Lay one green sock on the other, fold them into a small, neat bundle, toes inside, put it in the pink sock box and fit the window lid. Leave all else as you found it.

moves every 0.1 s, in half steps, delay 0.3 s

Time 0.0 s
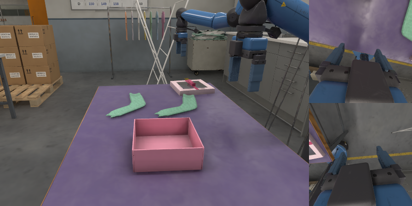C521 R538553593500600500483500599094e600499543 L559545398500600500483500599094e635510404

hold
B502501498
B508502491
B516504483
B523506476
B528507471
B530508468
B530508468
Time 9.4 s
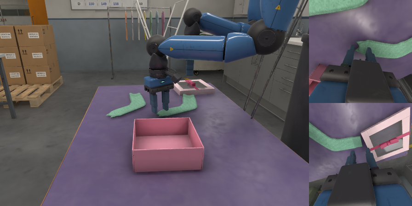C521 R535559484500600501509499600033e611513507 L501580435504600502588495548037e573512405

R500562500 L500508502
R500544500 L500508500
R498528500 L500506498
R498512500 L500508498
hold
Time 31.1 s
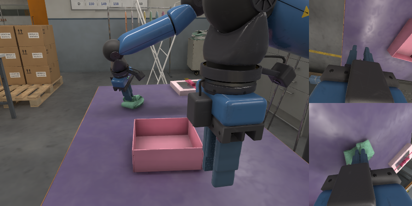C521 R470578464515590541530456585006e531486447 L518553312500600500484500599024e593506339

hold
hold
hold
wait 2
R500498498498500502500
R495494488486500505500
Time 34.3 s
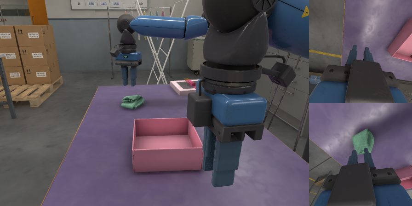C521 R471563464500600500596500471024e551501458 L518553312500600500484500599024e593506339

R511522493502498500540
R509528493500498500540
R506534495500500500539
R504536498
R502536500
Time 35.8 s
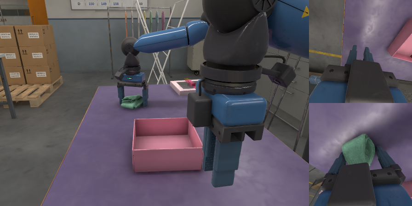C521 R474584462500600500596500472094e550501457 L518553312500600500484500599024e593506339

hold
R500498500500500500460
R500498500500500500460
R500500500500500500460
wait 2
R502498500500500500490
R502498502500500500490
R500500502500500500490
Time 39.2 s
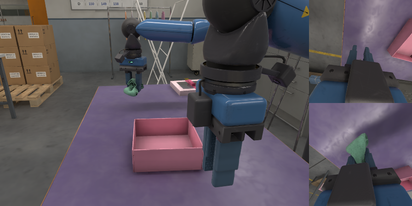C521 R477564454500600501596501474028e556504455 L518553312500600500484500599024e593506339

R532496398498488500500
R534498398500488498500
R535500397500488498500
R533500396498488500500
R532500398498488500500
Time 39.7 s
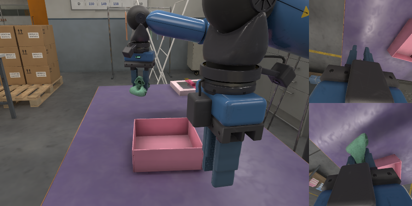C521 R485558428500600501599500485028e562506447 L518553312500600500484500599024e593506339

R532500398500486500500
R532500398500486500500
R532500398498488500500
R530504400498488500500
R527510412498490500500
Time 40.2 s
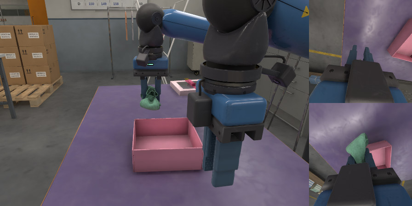C521 R495558399500600501600500498028e564506438 L518553312500600500484500599024e593506339

R521522438
R513528463498498500500
R505516484
hold
R500500500500500500500
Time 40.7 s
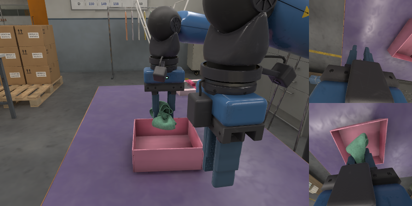C521 R502562377500600501600500505028e563503428 L518553312500600500484500599024e593506339

hold
hold
R500530500
R500562502
R500574502
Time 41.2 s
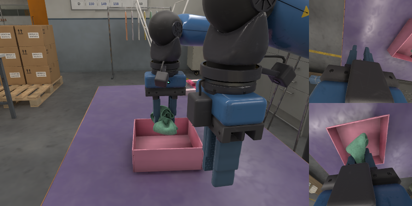C521 R502563375500600500600500506028e563502427 L518553312500600500484500599024e593506339

R500568500
R500550500
R502530500
R502514500
hold
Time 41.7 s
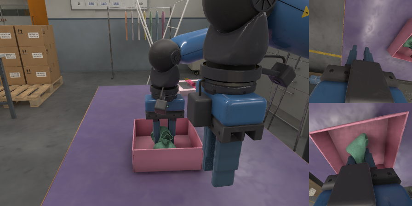C521 R502580375500600501600500506028e561501426 L518553312500600500484500599024e593506339

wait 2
R500500500500500500540
R500500500500500500540
R500500500500500500540
R500500500500500500540
R500500500500500500540
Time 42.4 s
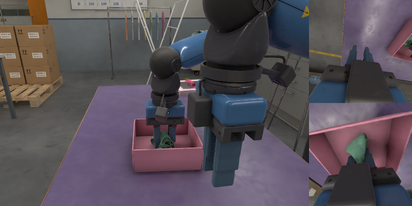C521 R502582375500600500600500506028e560501425 L518553312500600500484500599024e593506339

R500500500500500500537
hold
R500498500
hold
hold
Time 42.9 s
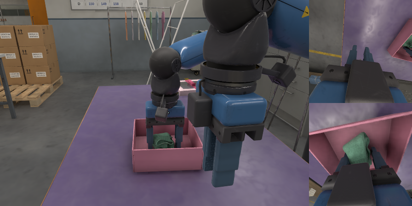C521 R502583375500600501600500506068e560500425 L518553312500600500484500599024e593506339

R500496500
R500474500
R500446500
R502422502
R503412510
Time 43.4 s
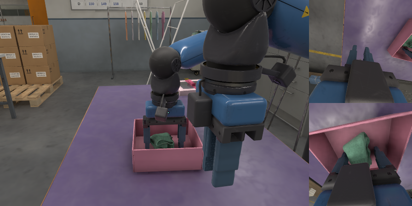C521 R502582375500600501600500506080e560500425 L518553312500600500484500599024e593506339

R509424539
R516448570
R521474588
R522492598
R522500602
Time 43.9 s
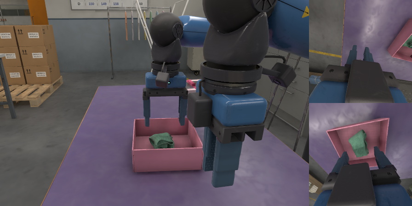C521 R503563379500600500600500506080e565504430 L518553312500600500484500599024e593506339

R524502600500498498500
R524502598500496500500
R522500600502496500500
R522500600502496498500
R522500598502496500500
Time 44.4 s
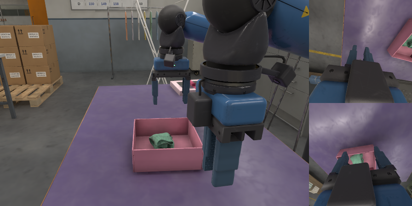C521 R509559405500600500600500506080e577510445 L518553312500600500484500599024e593506339

R524500600502496500500
R524500600
R524502598502498500500
R526502598502496500500
R526502598
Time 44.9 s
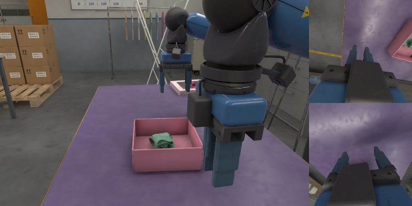C521 R515559433500600500599500510080e591513454 L518553312500600500484500599024e593506339

R528502599502496500500
R528502599502496500500
R530504597502496498500
R532504597502496498500
R534504597502496500500
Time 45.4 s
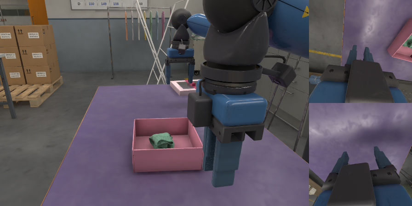C521 R521559460500600500599500513080e601513454 L518553312500600500484500599024e593506339

R534504597502496500500
R536504595
R536506595502496500500
R536508595
R534512593502498498500
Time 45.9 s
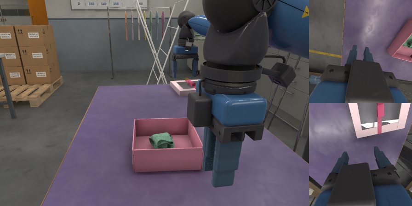C521 R530560486500600500599500517080e602512451 L518553312500600500484500599024e593506339

R533518585500498498500
R521530560
R511536533
R505524512
R502508502
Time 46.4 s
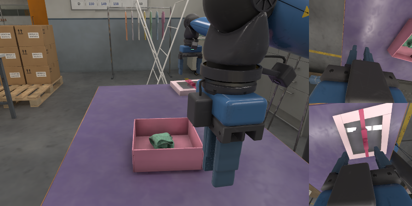C521 R540563511500600499598500520080e595513454 L518553312500600500484500599024e593506339

hold
hold
hold
hold
R498500502
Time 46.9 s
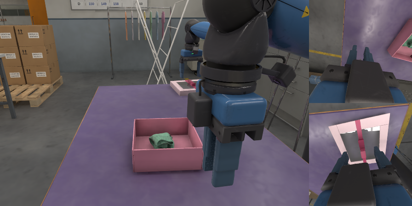C521 R542568516500600500598500520080e594513456 L518553312500600500484500599024e593506339

hold
hold
hold
R506516497500500500464
R512532495
R512532497
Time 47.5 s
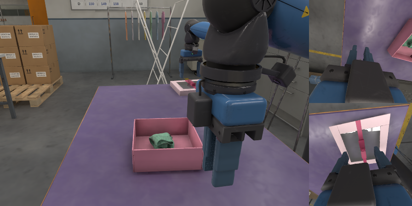C521 R541569516500600500598500520080e594513456 L518553312500600500484500599024e593506339

R506524499
R502518500
R500514500
R500508502
hold
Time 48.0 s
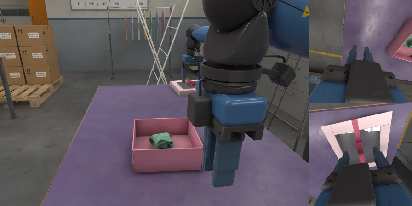C521 R543575515500600500598500520068e595513454 L518553312500600500484500599024e593506339

hold
hold
R500500498502500500460
R500500498502500500460
R500500500500500500460
hold
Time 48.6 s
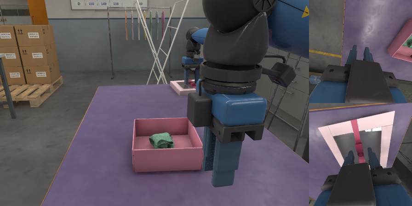C521 R543577515500600500598500520044e595513455 L518553312500600500484500599024e593506339

R500500500500500500463
hold
hold
hold
R500484500
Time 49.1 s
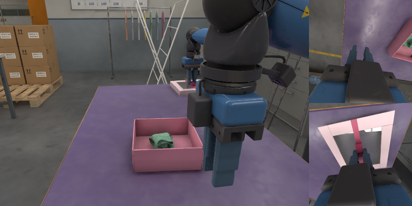C521 R543577515500600501598500520018e595513454 L518553312500600500484500599024e593506339

R500458500
R493438483
R484432456
R475444434
R467468415
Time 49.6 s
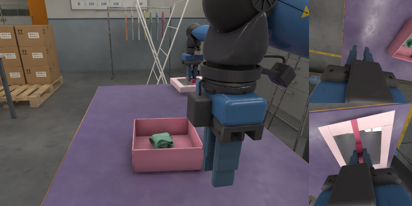C521 R543571515500600501598500520018e596513454 L518553312500600500484500599024e593506339

R462482405
R462486403
R462488403498502502500
R464490403498504502500
R466490403498504500500
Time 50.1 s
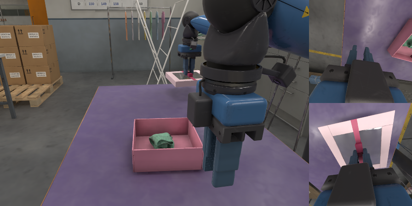C521 R535560493501600502598499520018e601512451 L518553312500600500484500599024e593506339

R466490401498504500500
R466492401498506502500
R468494401498506502500
R470496399498504500500
R470496397498504500500
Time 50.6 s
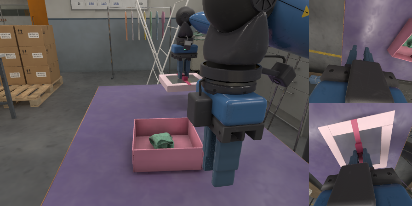C521 R525557466500600501599500516018e603512453 L518553312500600500484500599024e593506339

R472498397498504500500
R474498398498506500500
R474500398498506500500
R474500398498504500500
R476500398498504500500
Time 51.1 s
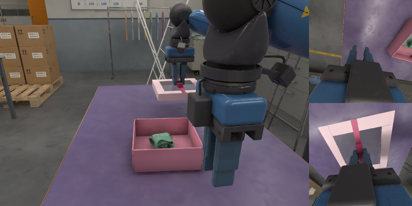C521 R518556439500600501599500512018e595513455 L518553312500600500484500599024e593506339

R476500398498504500500
R477500396498504500500
R477500396498506500500
R477500396
R476500398500502502500
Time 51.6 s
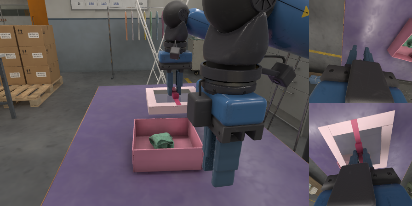C521 R511556411500600501600500508018e582512448 L518553312500600500484500599024e593506339

R478500402
R479504410
R484510430498500500500
R489518459
R496518482
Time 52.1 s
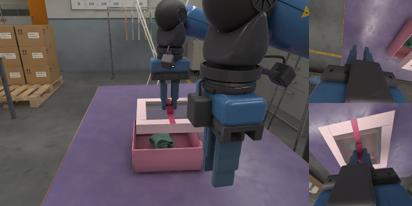C521 R505556383500600501600500505018e568506434 L518553312500600500484500599024e593506339

hold
hold
hold
R500500500
R498502500
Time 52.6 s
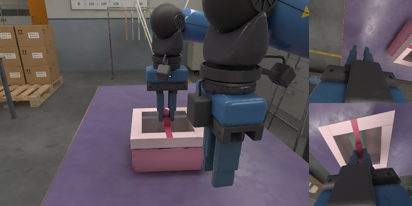C521 R503560375500600500600500505018e563503427 L518553312500600500484500599024e593506339

R498504502
R498506502
R500510502
R500514500
R502518500
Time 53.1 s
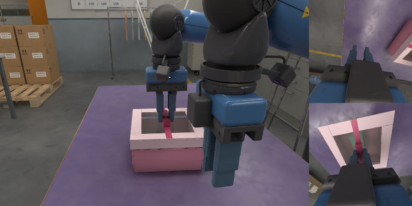C521 R503561375500600501600500505018e563503427 L518553312500600500484500599024e593506339

R500522500
R500526500
R500520500
R500510500
hold
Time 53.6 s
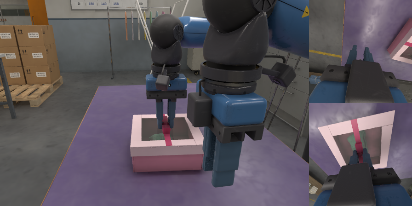C521 R503566375500600501600500505018e563502427 L518553312500600500484500599024e593506339

R500502500
R500500500
hold
hold
hold
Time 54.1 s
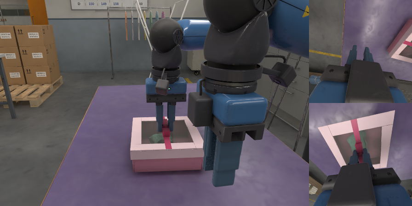C521 R503567375500600501600500505018e563502427 L518553312500600500484500599024e593506339

R502502500500500500533
hold
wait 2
R500500500
hold
hold
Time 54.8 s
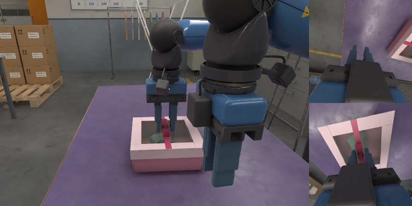C521 R503568375500600501600500505033e563502427 L518553312500600500484500599024e593506339

hold
R500486500
R500462500
R501440512
R501428532
R499434556
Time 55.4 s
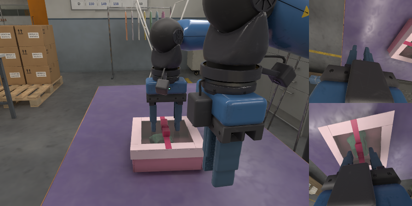C521 R503566375500600501600500505051e563502427 L518553312500600500484500599024e593506339

R499452580
R500466592
R500470594
R499474586
R500480570
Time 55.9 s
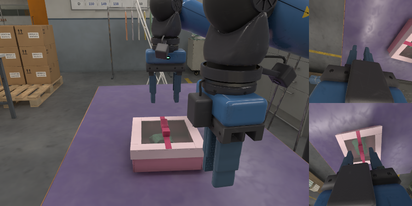C521 R503550387500600500600500505051e566505433 L518553312500600500484500599024e593506339

R500486546
R500494522
hold
hold
hold
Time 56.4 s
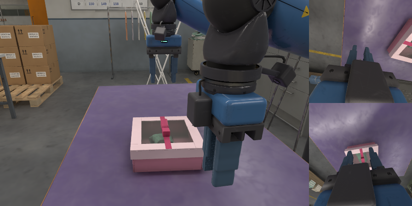C521 R503543407500600500600500505051e570508442 L518553312500600500484500599024e593506339

hold
hold
hold
hold
hold
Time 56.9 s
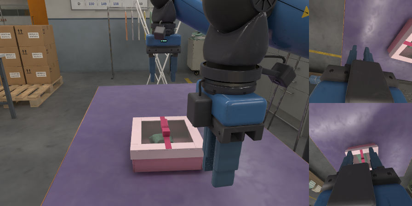C521 R502543408500600501600500505051e570508442 L518553312500600500484500599024e593506339

hold
hold
hold
hold
hold
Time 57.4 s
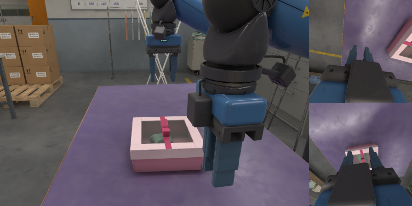C521 R502543408500600501600500505051e570508442 L518553312500600500484500599024e593506339

done
